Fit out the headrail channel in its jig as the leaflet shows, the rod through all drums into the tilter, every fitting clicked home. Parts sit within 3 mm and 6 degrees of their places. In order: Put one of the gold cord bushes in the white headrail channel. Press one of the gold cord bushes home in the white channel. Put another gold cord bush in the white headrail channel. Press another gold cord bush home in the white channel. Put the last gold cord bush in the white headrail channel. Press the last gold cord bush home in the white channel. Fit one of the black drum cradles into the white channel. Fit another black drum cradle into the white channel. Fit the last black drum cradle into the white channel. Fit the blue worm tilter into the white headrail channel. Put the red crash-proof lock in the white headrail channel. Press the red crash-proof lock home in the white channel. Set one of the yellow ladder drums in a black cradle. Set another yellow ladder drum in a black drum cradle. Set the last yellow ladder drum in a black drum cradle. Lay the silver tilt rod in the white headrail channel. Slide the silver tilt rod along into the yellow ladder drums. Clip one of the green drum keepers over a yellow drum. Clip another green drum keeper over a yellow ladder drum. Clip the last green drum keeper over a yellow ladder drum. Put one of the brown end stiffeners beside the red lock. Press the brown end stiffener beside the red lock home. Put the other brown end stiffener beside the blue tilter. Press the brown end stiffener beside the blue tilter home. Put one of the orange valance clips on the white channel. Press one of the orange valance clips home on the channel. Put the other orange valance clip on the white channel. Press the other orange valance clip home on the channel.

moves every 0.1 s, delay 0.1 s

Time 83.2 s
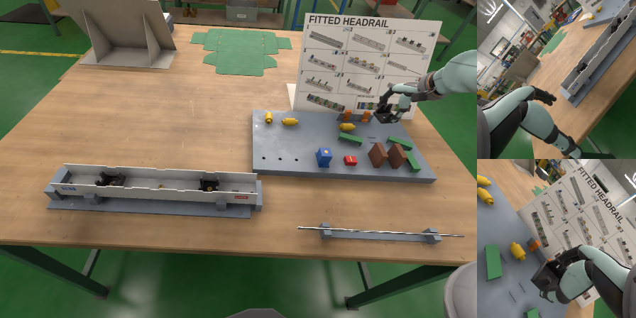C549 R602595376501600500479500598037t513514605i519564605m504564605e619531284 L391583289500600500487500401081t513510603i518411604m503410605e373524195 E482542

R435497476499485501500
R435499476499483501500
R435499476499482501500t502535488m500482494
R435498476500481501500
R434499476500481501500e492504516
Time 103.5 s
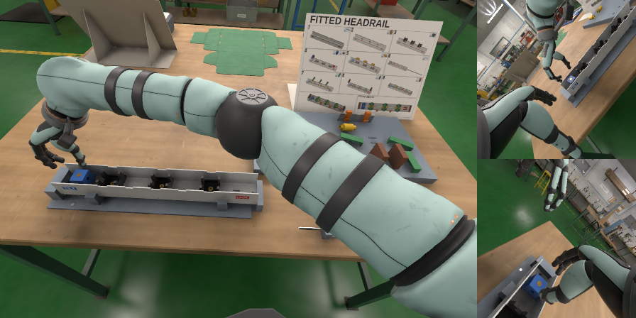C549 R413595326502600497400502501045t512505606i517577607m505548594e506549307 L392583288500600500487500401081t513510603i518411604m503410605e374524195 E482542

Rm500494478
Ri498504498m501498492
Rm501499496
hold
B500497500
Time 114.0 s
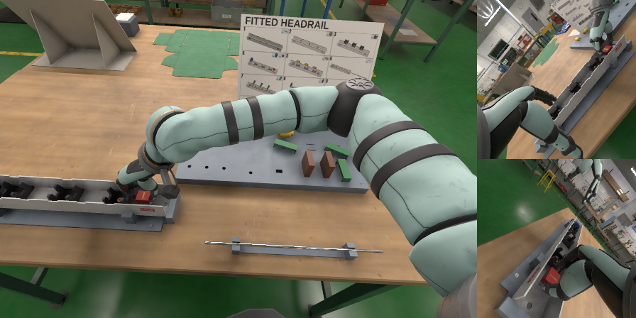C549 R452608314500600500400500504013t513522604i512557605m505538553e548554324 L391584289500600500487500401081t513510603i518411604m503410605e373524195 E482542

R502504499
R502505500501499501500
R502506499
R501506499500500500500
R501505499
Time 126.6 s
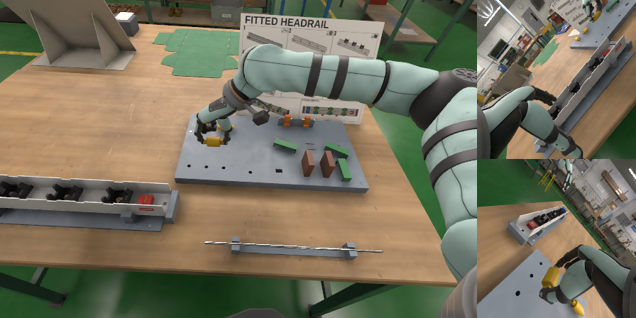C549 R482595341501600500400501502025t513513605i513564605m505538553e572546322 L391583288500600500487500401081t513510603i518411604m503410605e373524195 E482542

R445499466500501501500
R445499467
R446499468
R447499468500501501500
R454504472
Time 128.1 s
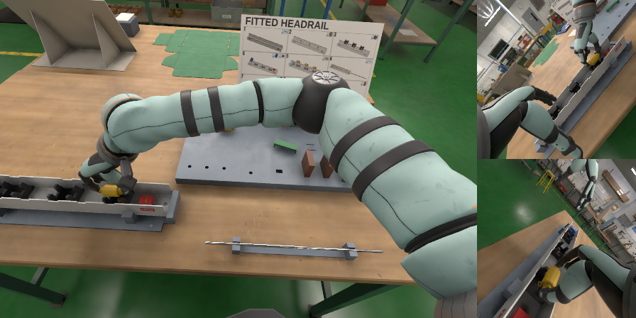C549 R437603315500600500400500504025t513513605i513564605m505538553e533550322 L391584289500600500487500401081t513510603i518411604m503410605e373524195 E482542

R503499501
hold
hold
hold
R501500499e499498500
R501502499500500501500
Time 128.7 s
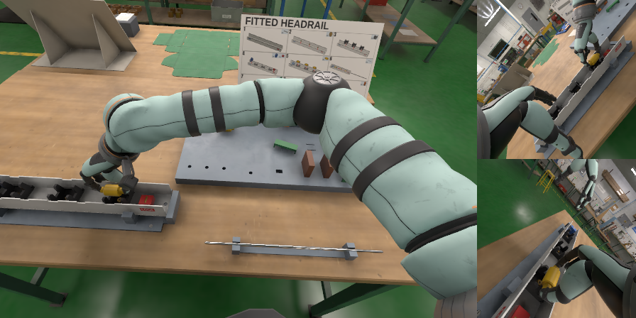C549 R437603315500600500400500504025t513513605i513564605m505538553e533550322 L391584289500600500487500401081t513510603i518411604m503410605e373524195 E482542

R501504499
R501505499
R502507499
R502508499
R501506499
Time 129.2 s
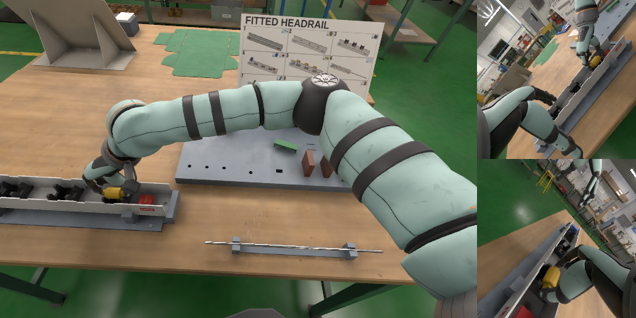C549 R437606315499600500400500504025t513513605i513564605m505538553e533552322 L392583288500600500487500401081t513510603i518411604m503410605e374524195 E482542

R501504499
R501502499
hold
hold
Rt500508499i500493499
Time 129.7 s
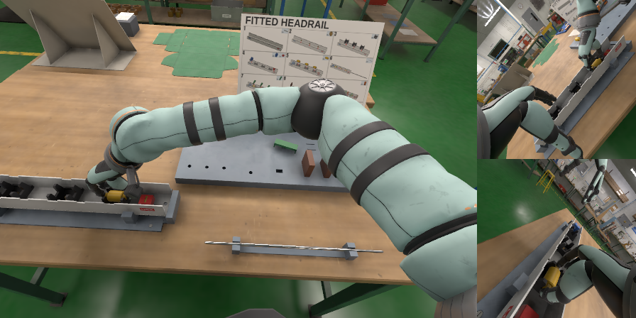C549 R437609315499600500400499504025t513513604i513564605m505538553e533553322 L392583288500600500487500401081t513510603i518411604m503410605e373524195 E482542

Rt500503500i500497500
Rt500499500i500501500
Rt500499500
Rt500498500i500502500
Rt500498500i500502500
Rt500494500i500506500m500500501
Ri500507500m500499505
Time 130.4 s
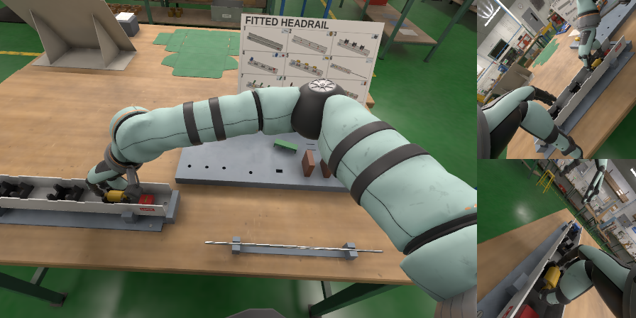C549 R437609315499600500400499504031t513509605i513568605m505538553e533553321 L392583288500600500487500401081t513510603i518411604m503410605e373524195 E482542

Rm500498506
Rm500499506
Rm500500505
hold
R501496499
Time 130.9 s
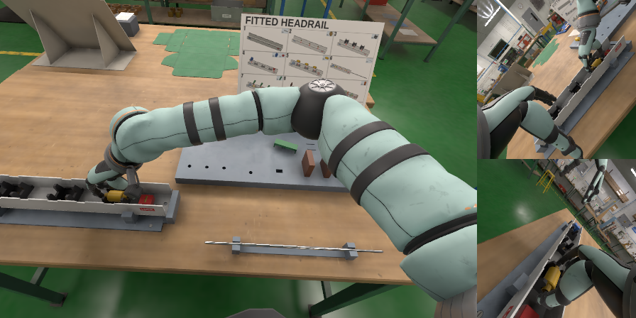C549 R437609315499600500400499504037t513505605i513573605m505536561e533553321 L392583288500600500487500401081t513510603i518411604m503410605e374524195 E482542

R502483500
R504470503t500501500
R517468516
R531474532500499500500
R541485542500498500500
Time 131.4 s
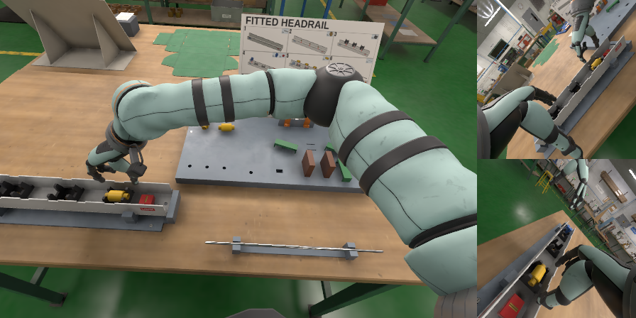C549 R444597322499600500400499503037t513505605i513573605m505537562e541547324 L392583289500600500487500401081t513510603i518411604m503410605e374524195 E482542

R546494548500498500500
R547498549500498499500
R546499548500498499500
R546499548500497499500
R546499549500497499500
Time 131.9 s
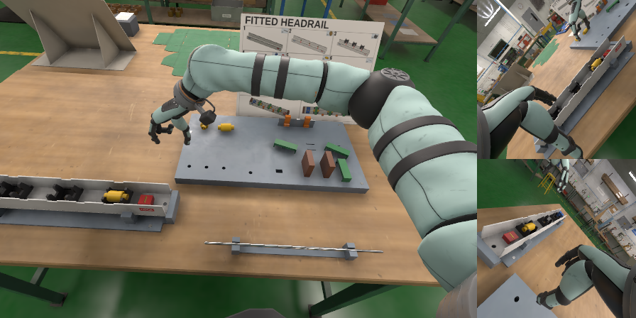C549 R469595350500600500400500498037t513505605i513573605m505537562e560551324 L391583288500600500487500401081t513510603i518411604m503410605e373524195 E482542

R546499549500498500500
R545500547500498500500
R540506541501498499500
R533513534501499499500
R521518522
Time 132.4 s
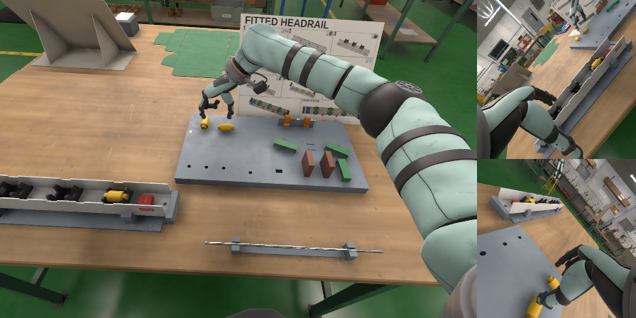C549 R490598372500600499400500494037t513505605i513573605m505537562e564554324 L391583288500600500487500401081t513510603i518411604m503410605e373524195 E482542

R512520511
R505512504
R501503500
hold
hold
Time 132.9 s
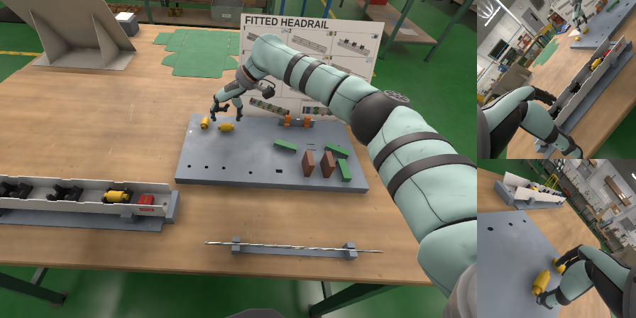C549 R495605377500600500400500494037t513505605i513573605m505537562e562559323 L391583288500600500487500401081t513510603i518411604m503410605e373524195 E482542

hold
hold
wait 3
R501505498e497500501
R501512499
R501512499
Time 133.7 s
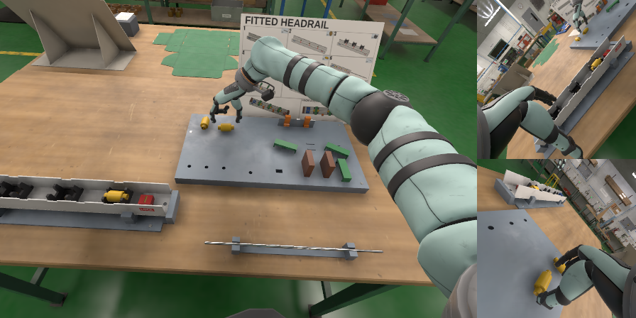C549 R494608377500600500400500494037t513505605i513573605m505537562e561559324 L391583288500600500487500401081t513510603i518411604m503410605e373524195 E482542

R500510499
R500507499
R501504498
R502502498
hold
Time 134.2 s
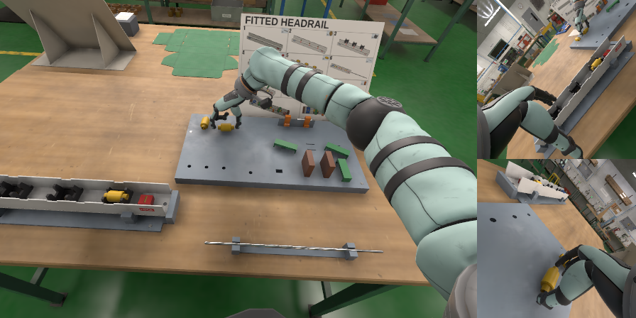C549 R494612377500600500400500494037t513505605i513573605m505537562e561561323 L391583288500600500487500401081t513510603i518411604m503410605e373524195 E482542

R501498499
Rt500502500i500496500
Rt500504500i500494500
R501499499t500504500i500494500
Rt500504500i500495500
Rt500504500i500495500
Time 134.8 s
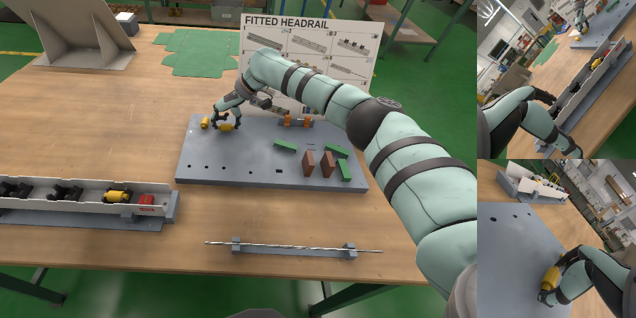C549 R494612377500600500400500494030t513509605i513567605m505537562e561561323 L391583288500600500487500401081t513510603i518411604m503410605e373524195 E482542

Rt500504500i500495500
Rt500499500i500499500
Rt500504500i500496500
Rt501509499i501492499m500500498
Rt501512499i501490499m500500497
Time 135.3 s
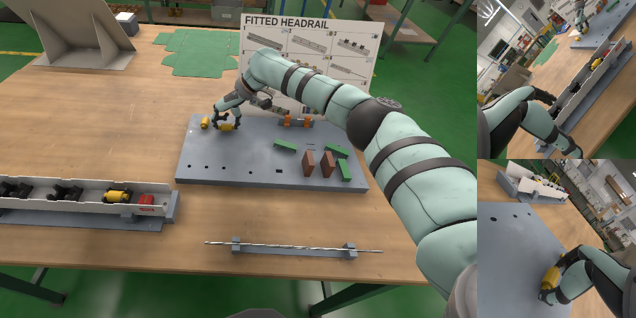C549 R494612377500600500400500494026t513511605i513564605m505537562e561561323 L391583288500600500487500401081t513510603i518411604m503410605e373524195 E482542

hold
Rt500512498i501488498m500500497
hold
Rm500500497
R501499499
hold
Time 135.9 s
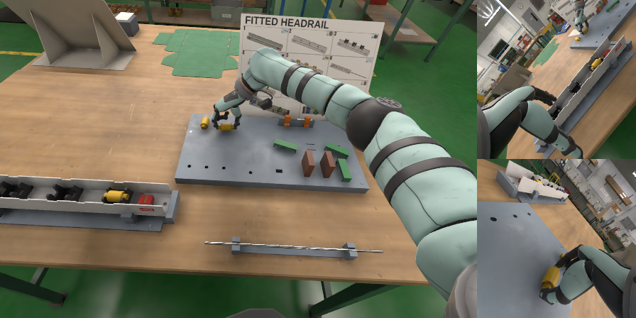C549 R494612377500600500400500494025t513513604i513563605m505537556e561562323 L391583288500600500487500401081t513510603i518411604m503410605e373524195 E482542

Rt501511499m500500498
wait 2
R501485499m500501498
R501470499
R501459498
R501457498
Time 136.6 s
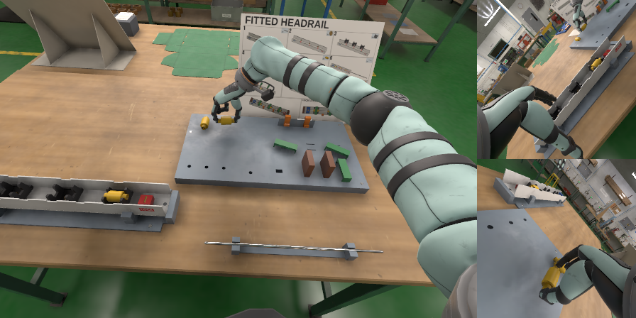C549 R494601377500600500400500495025t513512604i513563605m505538553e562556324 L391583288500600500487500401081t513510603i518411604m503410605e373524195 E482542

R501472499
R501490499
hold
hold
hold
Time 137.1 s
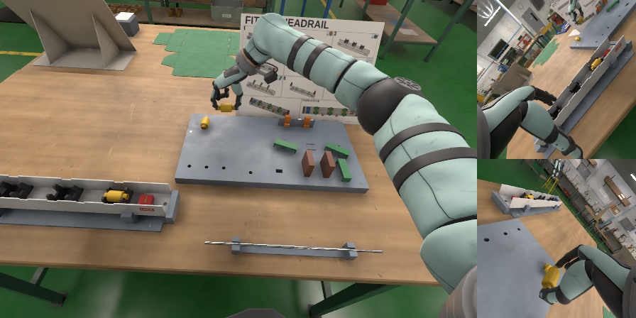C549 R494595377500600500400500494025t513512604i513563605m505538553e562553324 L391583288500600500487500401081t513510603i518411604m503410605e373524195 E482542

B499506500
B498516500
B496527500
B494537500
B493546500
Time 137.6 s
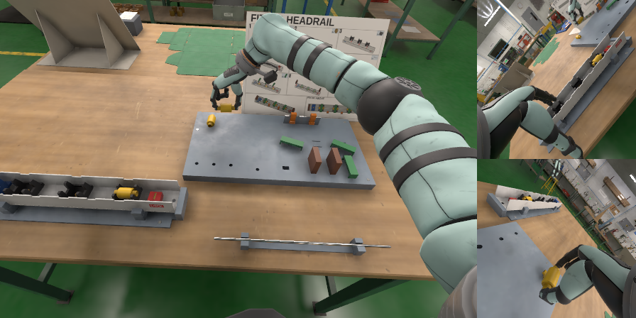C550 R494595377500600500400500494025t513512604i513563605m505538553e561553323 L391583288499600500487500401081t513510603i518411604m503410605e372524194 E482542

B493553501
B492558501
B491562500
B491563500
B491562500
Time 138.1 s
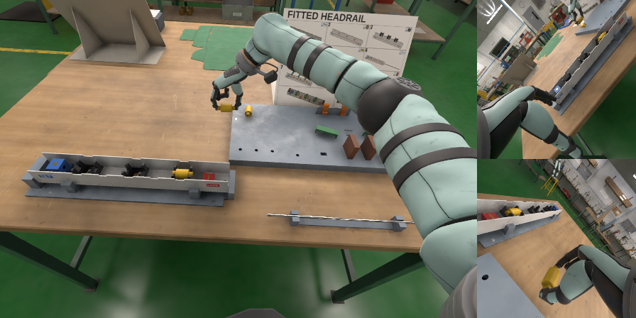C549 R494595377500600500400500494025t513512604i513563605m505538553e565553325 L391583288500600500487500401081t513510603i518411604m503410605e376524196 E482542

B491559500
B492555501
B493548501
B494540500
B496530500
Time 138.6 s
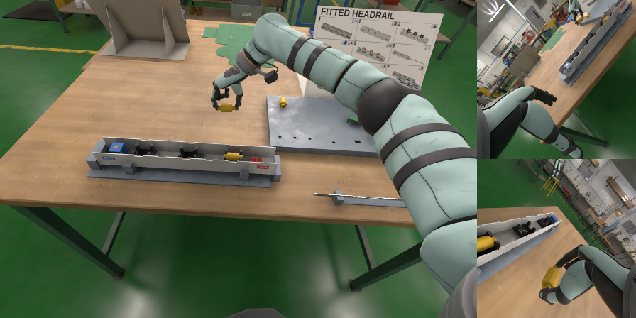C549 R495594378501600500400501494025t513512604i513563605m505538553e564553325 L392584289500600500487500401081t513510603i518411604m503410605e375524196 E482542

B498519500
B499508500
hold
hold
hold
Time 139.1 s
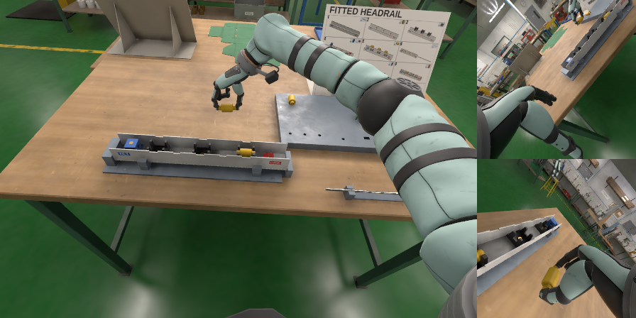C549 R495595377500600500400500495025t513512604i513563605m505538553e562553324 L392583288500600500487500401081t513510603i518411604m503410605e373524195 E482542

hold
hold
hold
hold
hold
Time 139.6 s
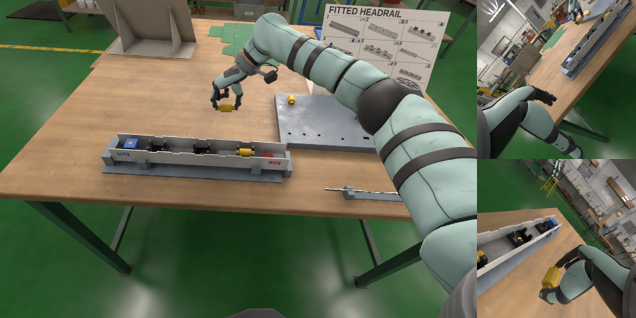C549 R494595377500600500400500494025t513512604i513563605m505538553e562553324 L391583288500600500487500401081t513510603i518411604m503410605e374524195 E482542

R496499488500501500500
R488498475500502500500
R481498463500504500500
R477500454500505500500
R476503453500504501500
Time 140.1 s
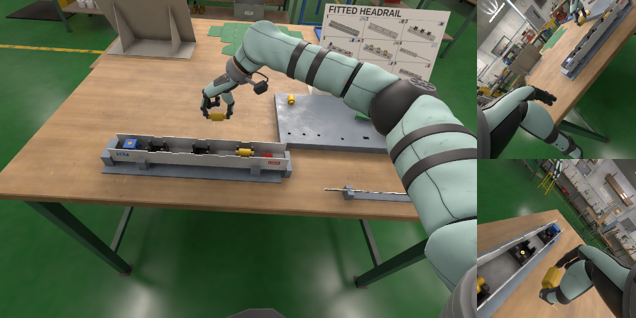C549 R486595362501600501400501500025t513512604i513563605m505538553e569552323 L391583288500600500487500401081t513510603i518411604m503410605e373524195 E482542

R478508457499504501500
R486515472
R494519488
R499513496
hold
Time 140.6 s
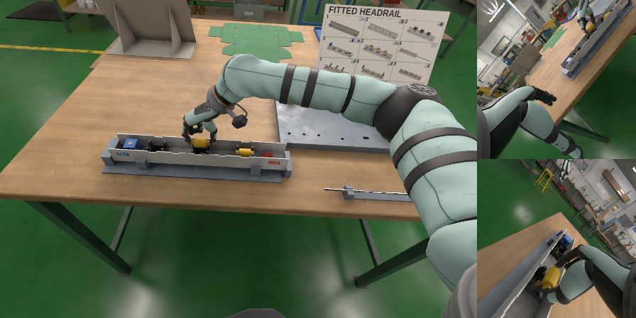C549 R479603350500600500400500504025t513512604i513563605m505538553e570555323 L391583288500600500487500401081t513510603i518411604m503410605e373524195 E482542

hold
hold
R501500499
R500502499500501501500
R500504499
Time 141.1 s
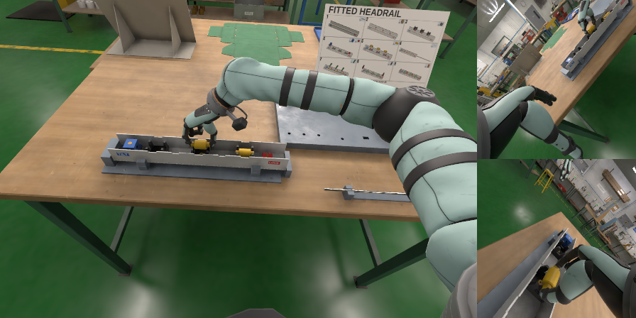C549 R479603350500600500400500504025t513512604i513563605m505538553e570555323 L391583288500600500487500401081t513510603i518411604m503410605e373524195 E482542

R501506500
R501507500
R501508499
R501507498
R501504499
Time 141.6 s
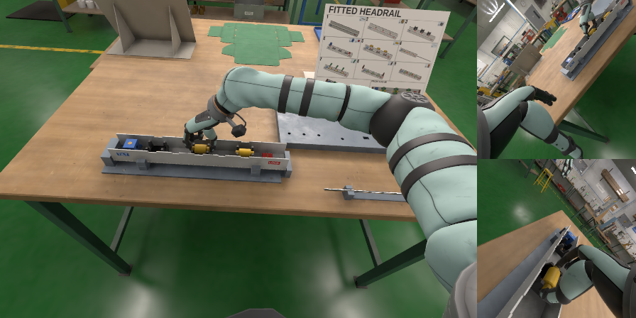C549 R479608350499600500400499504025t513512604i513563605m505538553e570558322 L391583288500600500487500401081t513510603i518411604m503410605e373524195 E482542

R501502499t502511499
hold
hold
hold
Rt501506499i500495499
Rt499500500i500499500
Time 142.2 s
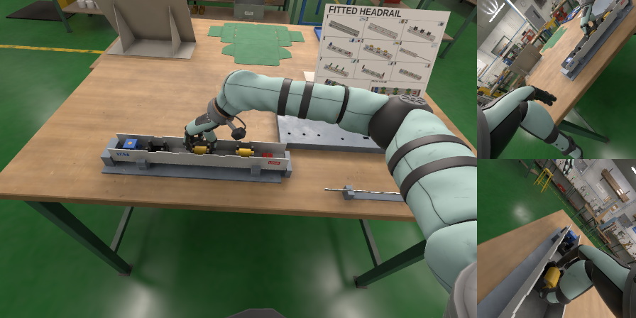C549 R479609350499600500400499504025t513512604i513563605m505538553e569559322 L391583288500600500487500401081t513510603i518411604m503410605e373524195 E482542

Rt500499500i500501500
Rt500499500i500501500
Rt500498500i500502500
Rt500497500i500503500
Rt500493500i500509500m500499504
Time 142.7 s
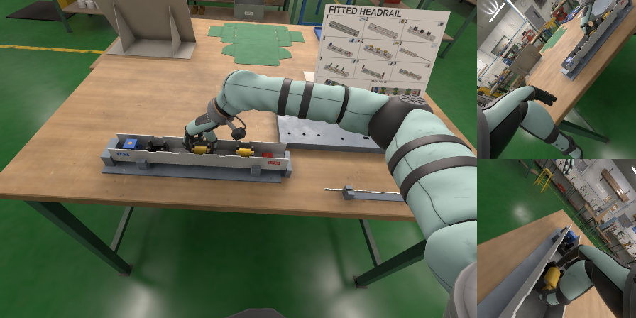C549 R479609350499600500400499505030t512509604i513566605m505538553e570559322 L391583288500600500487500401081t513510603i518411604m503410605e373524195 E482542

Rt500495500m500500505
Rt500497500i500505500m500500505
Rm500500505
Rm500499504
Rm500500503
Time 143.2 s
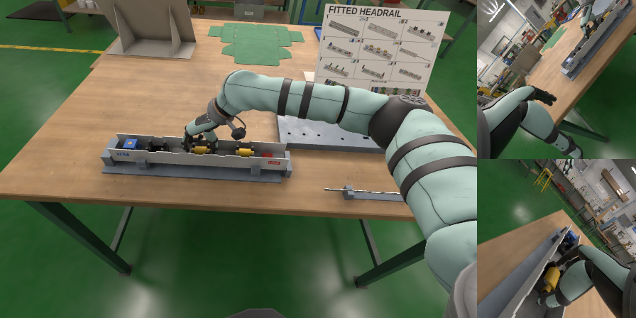C549 R479609350499600500400499505038t512504604i513574605m505537560e570559322 L391583288500600500487500401081t513510603i518411604m503410605e373524195 E482542

R501491499t500501500m500500502
R501477499e500485502
R509470506500502500500i500499500
R522471519500506500500
R533478530500513500500
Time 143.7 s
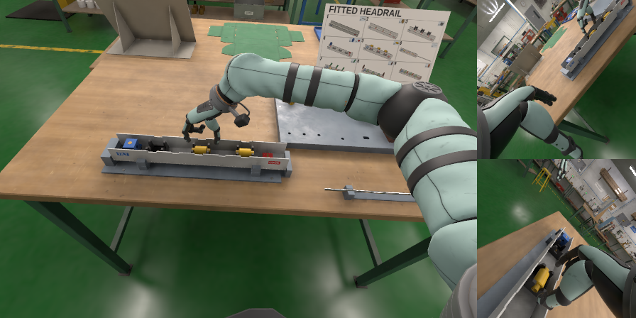C549 R484598354499600500400499509037t512505604i513573605m505537562e573552322 L391583288500600500487500401081t513510603i518411604m503410605e374524195 E482542

R542489537500521500500
R545496540500527500500
R544498539500530500500
R542498537500531499500
R540498536501531499500
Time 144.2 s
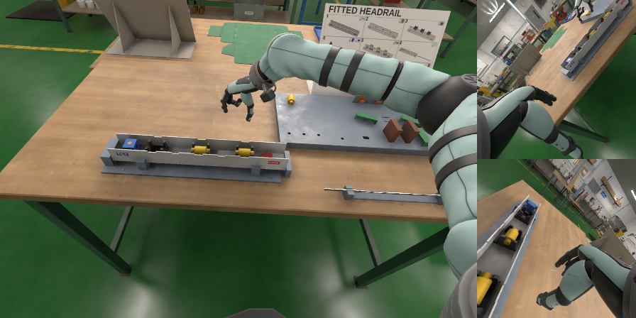C549 R506595375499600499417500556037t512505604i513573605m505537562e584547318 L391583288500600500487500401081t513510603i518411604m503410605e373524195 E482542

R538499535501531499500
R538499534501531500500e501490499
R539498535501532500500e497492501
R540498536501532499500
R541499537501531499500
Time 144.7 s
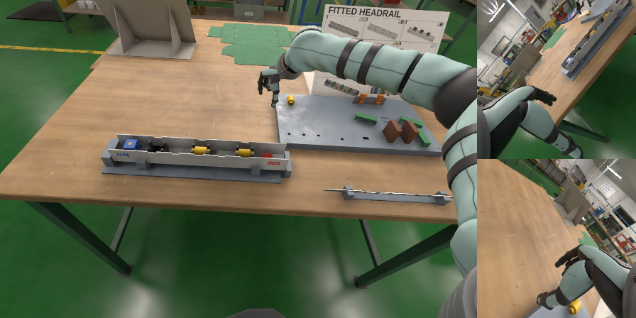C549 R528595396499600500464500593037t512505604i513573605m505537562e585544318 L391583288500600500487500401081t513510603i518411604m503410605e373524195 E482542

R542500539501530499500
R539504537501526499500
R534509531501521499500
R525515522501514499500
R514519512501506499500
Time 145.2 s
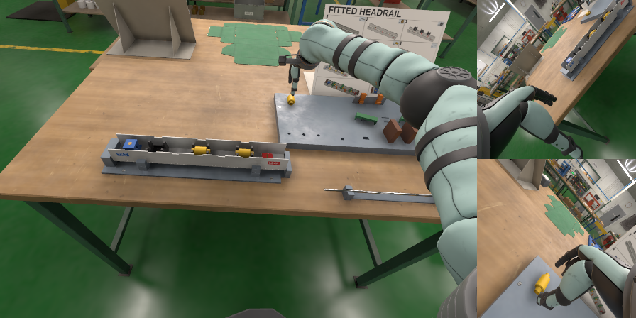C549 R548600414500600499507501600037t512505604i513573605m505537562e574548322 L391583288500600500487500401081t513510603i518411604m503410605e373524195 E482542

R507516505
R502507501
hold
hold
hold
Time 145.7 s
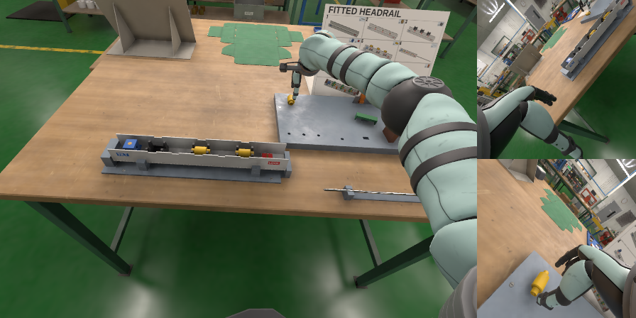C549 R549604416500600500509500600037t512505604i513573605m505537562e571551323 L391583288500600500487500401081t513510603i518411604m503410605e373524195 E482542

hold
hold
R500499498
hold
R500498498
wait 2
R501506498500501500500
R500513498
R500513498
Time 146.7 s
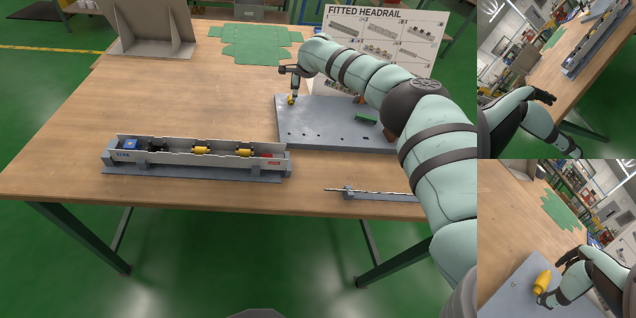C549 R549607416500600500509500600037t512505604i513573605m505537562e571552323 L391583288500600500487500401081t513510603i518411604m503410605e373524195 E482542

R500510498
R500507498
R501505498
hold
hold
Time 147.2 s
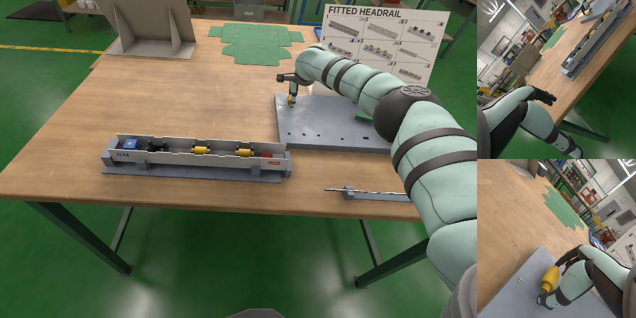C549 R549612416500600500509500600037t512505604i513573605m505537562e570555323 L391583288500600500487500401081t513510603i518411604m503410605e373524195 E482542

Rt500503500i500497500
Rt500505500i500495500
Ri500495500
Rt500504500i500495500
Rt500504500i500495500
Rt500504500i500495500
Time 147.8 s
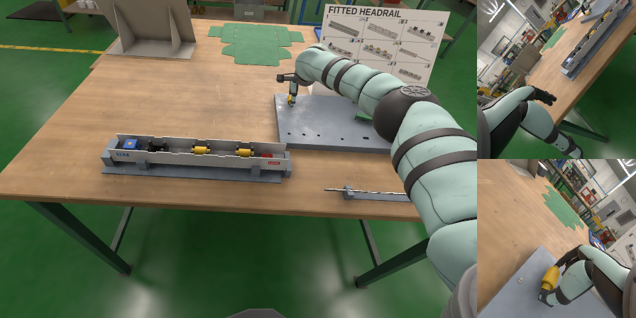C549 R549612416500600500510500600029t512510604i513567605m505537562e570555323 L391583288500600500487500401081t513510603i518411604m503410605e373524195 E482542

Rt501500500i500499500
Rt501504500i501496500m500500499
Rt501509499i501492499m500500497
Rt500511499i501490499
Rm500500497
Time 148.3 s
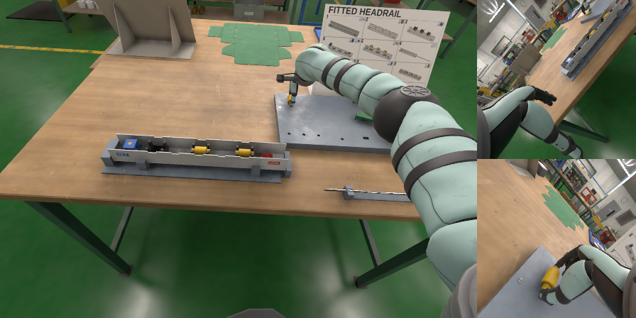C549 R549612416500600500510500600026t513512604i513564605m505537560e570555323 L391583288500600500487500401081t513510603i518411604m503410605e373524195 E482542

Rt500512499i501488498m500500497
hold
R500499498m500500497
hold
hold
Rm500500498
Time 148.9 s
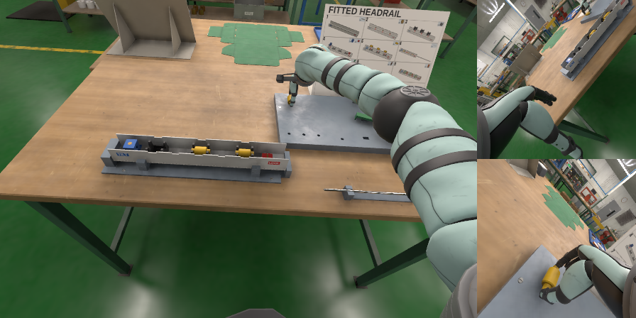C549 R549612416500600500510500600025t512513605i513564605m505537554e570556323 L391583288500600500487500401081t513510603i518411604m503410605e373524195 E482542

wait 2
R501486499m500501499
R499473498
R491464491500499500500e509478499
R480460484500497500500e512474498
R465470475500490500500e512481497
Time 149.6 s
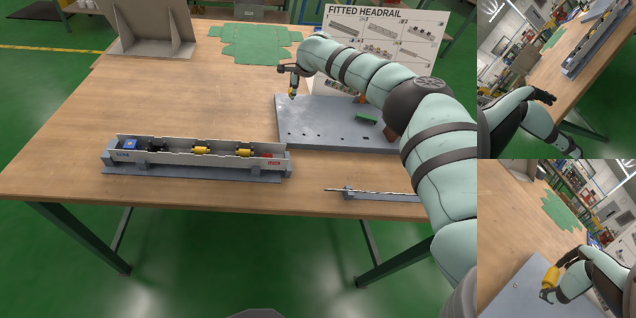C549 R547603415500600500509500600025t512513605i513564605m505538553e573549322 L391583288500600500487500401081t513510603i518411604m503410605e373524195 E482542

R452484467499482500500e510489496
R447493464499476501500e506495498
R446498463499473501500e502500499
R445500462499471501500e497503501
R445500462499469500500e491504503
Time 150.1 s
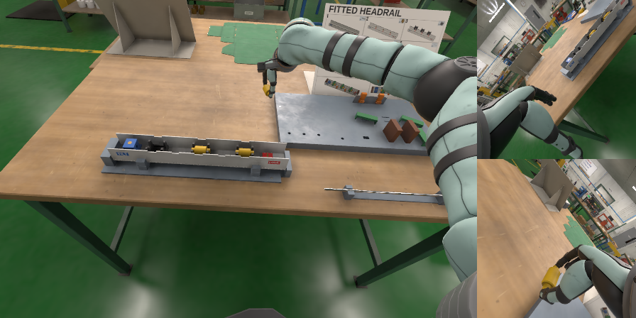C549 R519594396501600501469499595025t512513605i513564605m505538553e578543321 L391583288500600500487500401081t513510603i518411604m503410605e373524195 E482542

R445499462499468500500
R445499463499468501500
R445499463499468501500
R445499463499468501500
R445499463499468501500t502511498
